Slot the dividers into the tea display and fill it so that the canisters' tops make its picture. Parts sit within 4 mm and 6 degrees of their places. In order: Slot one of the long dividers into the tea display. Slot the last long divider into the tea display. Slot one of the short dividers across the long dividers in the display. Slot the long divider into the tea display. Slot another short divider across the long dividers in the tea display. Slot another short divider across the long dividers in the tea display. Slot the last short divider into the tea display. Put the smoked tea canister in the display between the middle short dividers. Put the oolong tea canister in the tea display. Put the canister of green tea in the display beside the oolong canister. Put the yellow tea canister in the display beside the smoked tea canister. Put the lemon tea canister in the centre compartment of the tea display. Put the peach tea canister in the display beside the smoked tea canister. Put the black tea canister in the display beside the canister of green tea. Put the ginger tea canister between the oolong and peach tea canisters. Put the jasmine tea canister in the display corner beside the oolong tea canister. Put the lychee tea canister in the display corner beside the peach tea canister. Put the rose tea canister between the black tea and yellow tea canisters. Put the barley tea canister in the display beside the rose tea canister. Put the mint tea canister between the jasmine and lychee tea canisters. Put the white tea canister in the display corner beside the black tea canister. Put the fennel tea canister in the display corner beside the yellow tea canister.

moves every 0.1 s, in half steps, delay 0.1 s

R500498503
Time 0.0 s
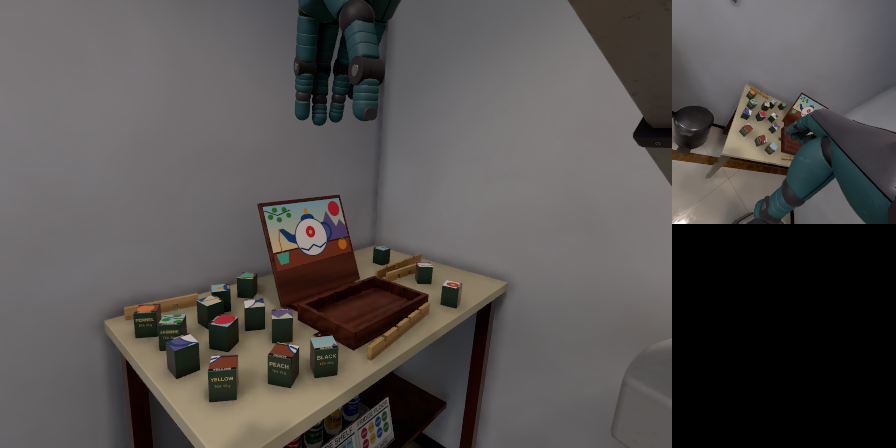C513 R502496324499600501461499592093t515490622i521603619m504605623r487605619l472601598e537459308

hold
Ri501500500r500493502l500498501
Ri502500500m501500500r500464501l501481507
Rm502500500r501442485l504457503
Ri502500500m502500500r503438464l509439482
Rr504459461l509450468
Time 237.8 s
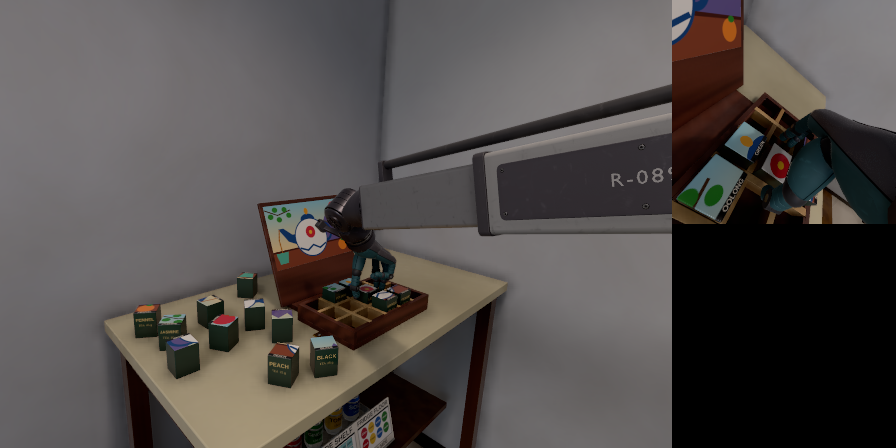C513 R526586453498600501570501571066t515506622i524588623m507587623r492531576l482532568e523531409

R502484501r499500502l500501502
R500474500
R492468484500496500500
R479468462500490500500
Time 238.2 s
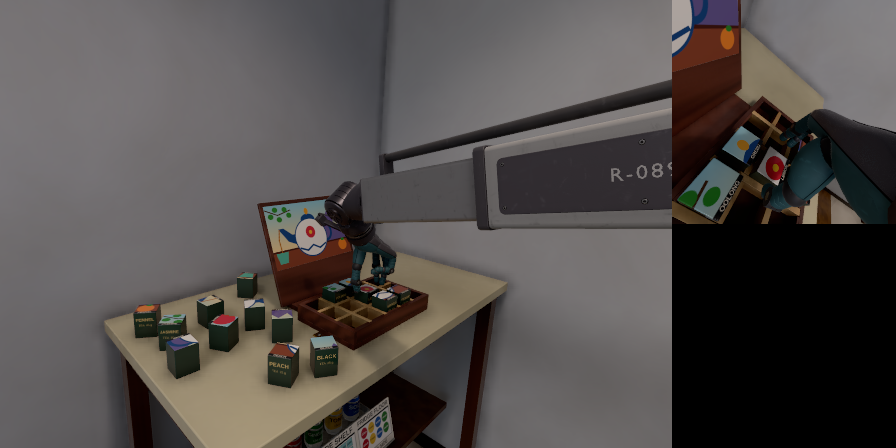C513 R525582453498600501570501571065t515507622i524588623m507587623r491531578l481532570e523528409

R462474437498484499500
R448484419498478499500
R442492410500476500500
R442494407500476500500
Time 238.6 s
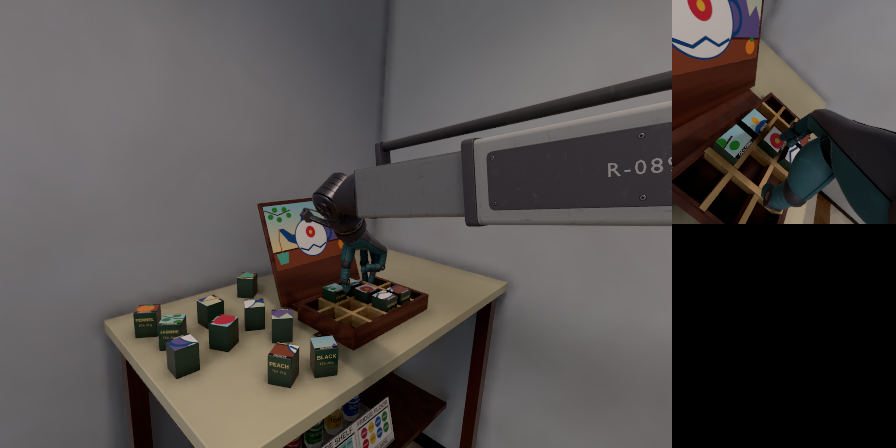C513 R516577438499600501560500580065t515507622i524588623m507587623r491531578l481532570e519523397

R445496407498478499500
R444498408498478499500
R442500407497476500500
R442500407499476502500
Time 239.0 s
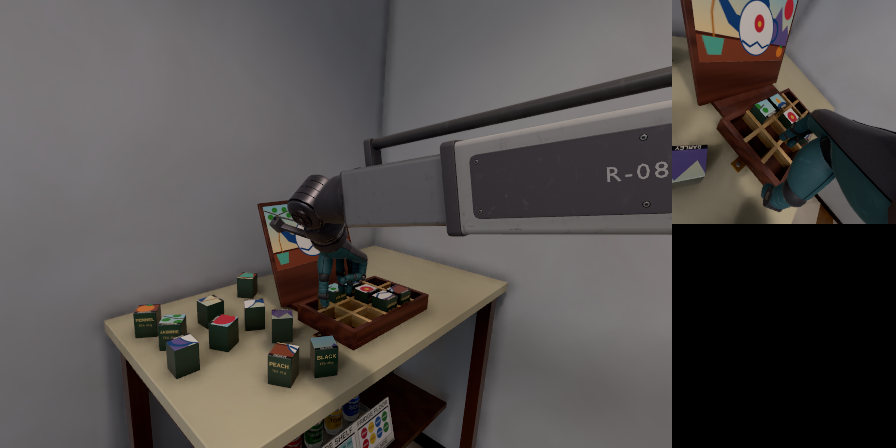C513 R504577419500600501547499589065t515507622i524588623m507587623r491531578l481532570e513522377

R442500407499476502500
R444500411498476499500
R449502417498478499500
R457504428497482500500
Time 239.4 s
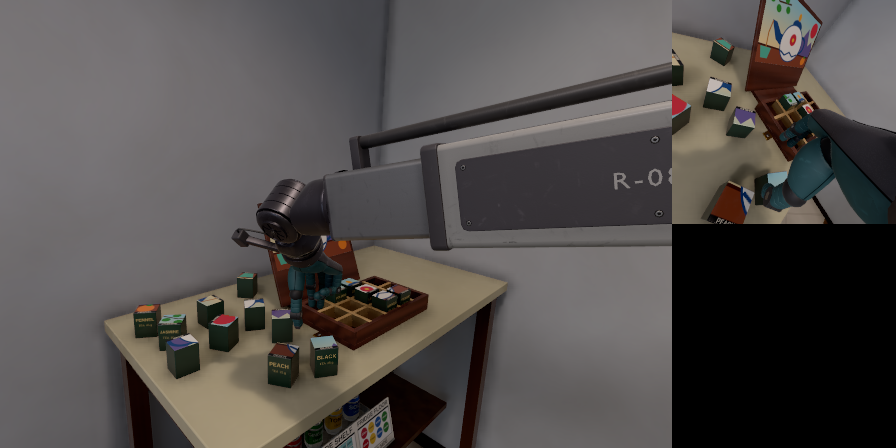C513 R492577399500600501530499595065t515507622i524588623m507587623r491531578l481532570e507522358

R468510449497488500500
R479518467499492502500
R491518486499496502500
R497512498
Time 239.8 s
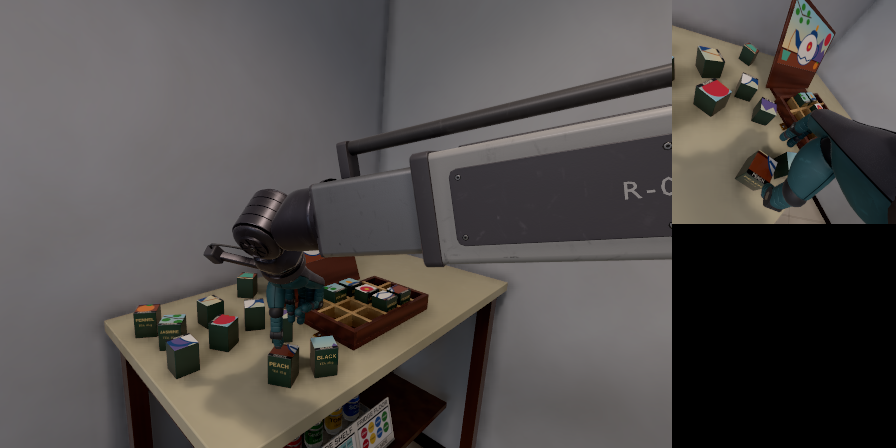C513 R486579389500600501522499597065t515507622i524588623m507587623r491531578l481532570e504523348

hold
hold
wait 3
R502500504
hold
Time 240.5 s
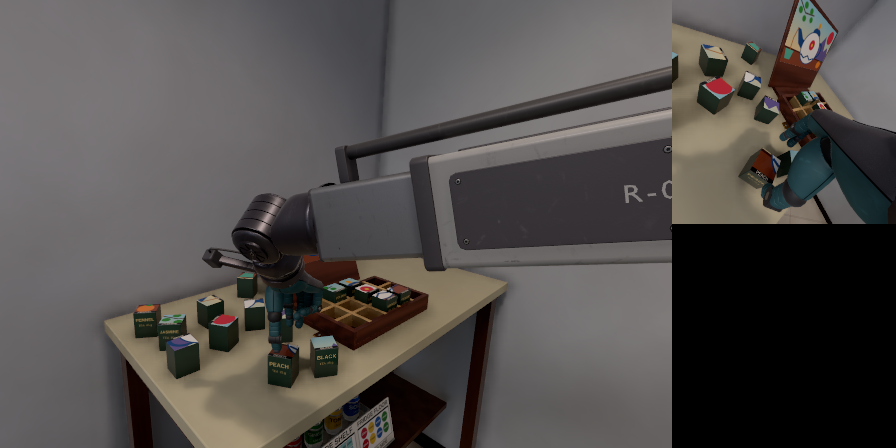C513 R485580389500600500522500597065t515507622i524588623m507587623r491531578l481532570e504524348

hold
hold
R499510504t500503500m500497500
R497520508t500505500i500498500m500495500
R497526508
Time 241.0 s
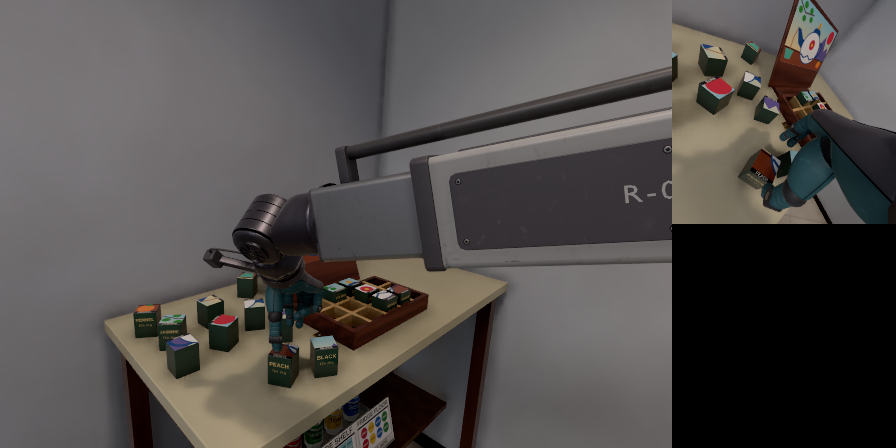C513 R485581389500600500522500597064t515508622i524588623m507587623r491531578l481532570e504525348

R499528504500502500500i500497500m500495500
R500526503t500502500i500496500m500495500
R500524503i500496500m500495500
R500518503t500502500i500496500m500495500
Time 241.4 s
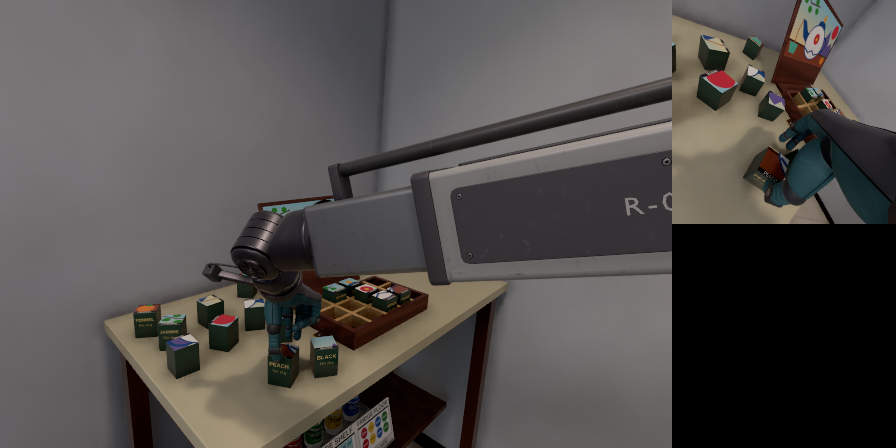C513 R485587390500600500523500597055t515512622i524584623m507580623r491531578l481532570e502530349

R502512501t500503500i500496500m500495500
Rt500503500m500495500
Rt500503500i500496500m500495500
Rt500503500m500495500
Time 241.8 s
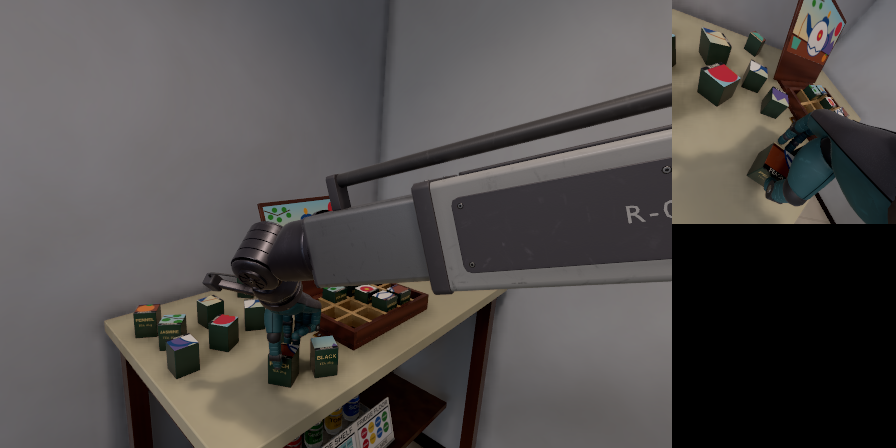C513 R485589390500600500523500597047t515515622i524580623m507574623r491531578l481532570e502532349

Rt500503500i500496500m500495500
Rt500499500i500494500m500499500
R500500503i500494500
Ri500493500
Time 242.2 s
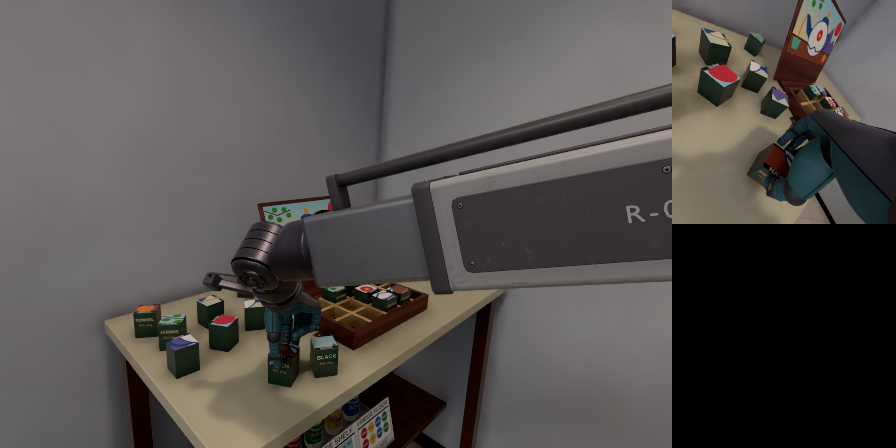C513 R485589390500600500523500597042t515516623i524575623m507570623r491531578l481532570e502532349

Ri500493500
Ri500493500
Rt500505499i500498499m500498499
Rt500511498i499497499m499496499r500499498l501500499
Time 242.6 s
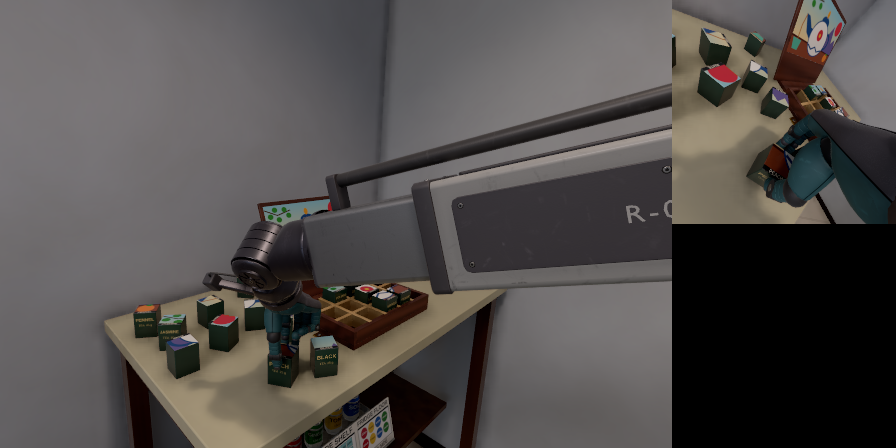C513 R485589390500600500523500597040t515514622i524568623m507571623r491531578l481532570e502532349

Rt501516497i499496499m499494498r501499496l502499496
Rt501515497i499493498m500494498
Ri499492498m500493498r500499496l502499496
Rr500499496l502499496
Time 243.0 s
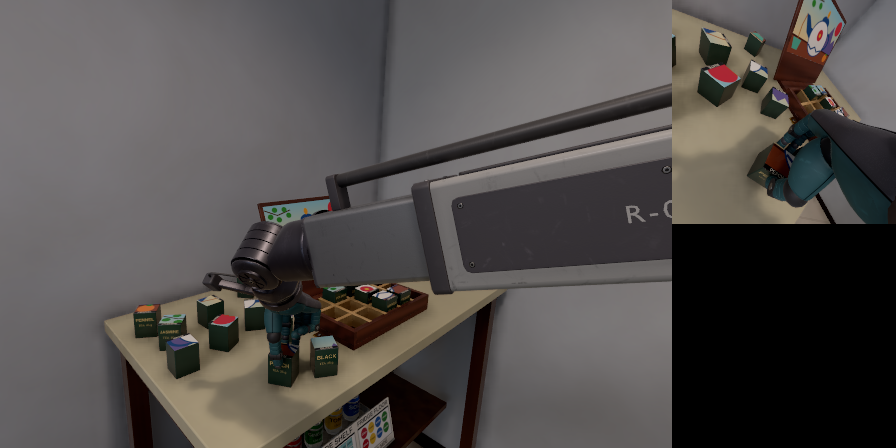C513 R485589390500600500523500597037t515517622i524569623m506570623r492531576l482532567e502532349

Ri499492499r500499496
Rr500499496l501499496
Rr500499496l501499496
hold
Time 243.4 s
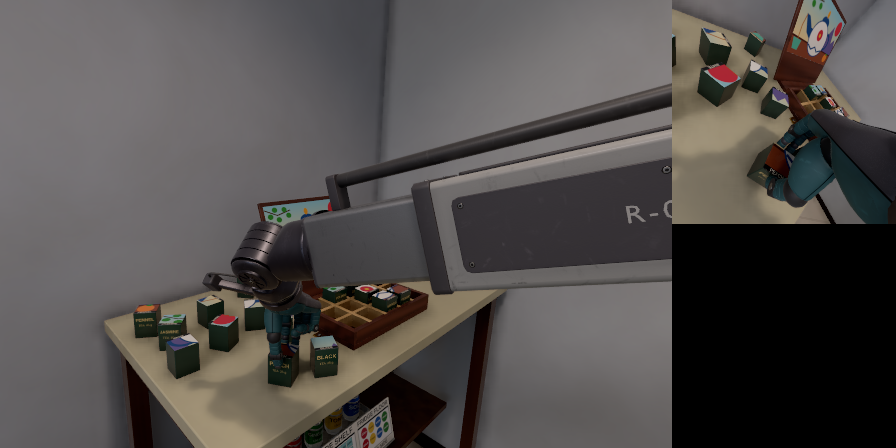C513 R485589390500600500523500597037t515517622i524569623m506569623r492529572l484530563e502532349

R502498501r500499496l500500498
R502490501t502513498i499493499r500499496l500501498
R500478503t502512498m500494499r500499496
R500458503r500500496l500501499
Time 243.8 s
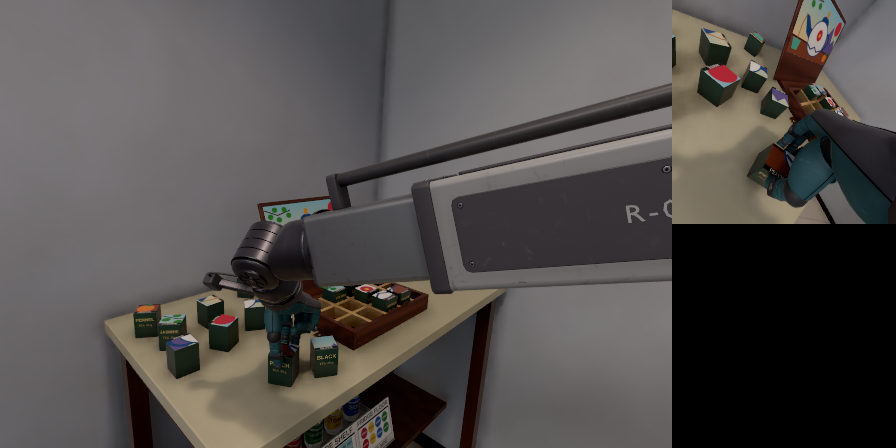C513 R485589390500600500523500597037t515517622i524569623m506569623r492528568l483530559e502532349

R502440504500498500500m500495499l500501499
R509422512498492499500t500511498
R519416522498486499500r500501498
R531438538498476499500i499494499r500501498
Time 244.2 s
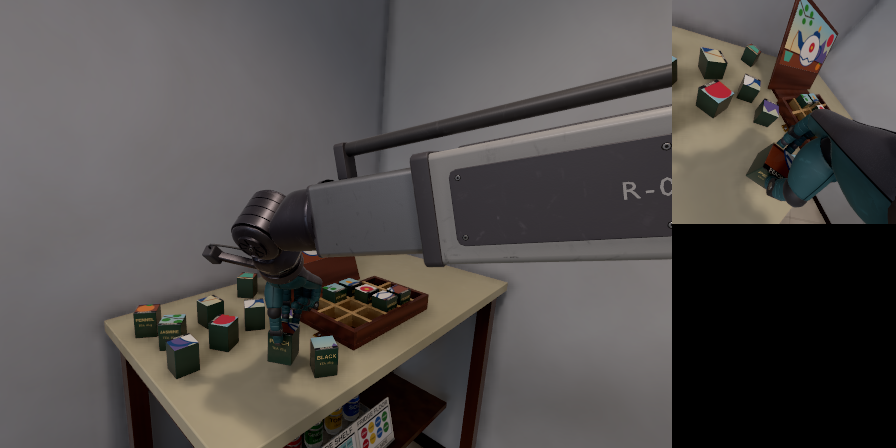C513 R485577391500600500521500598037t516517622i524569623m507569623r492528565l483531557e504522349

R542466551497468498500r500501498
R546488559497464498500
R547496560497462498500
R547502557497462498500
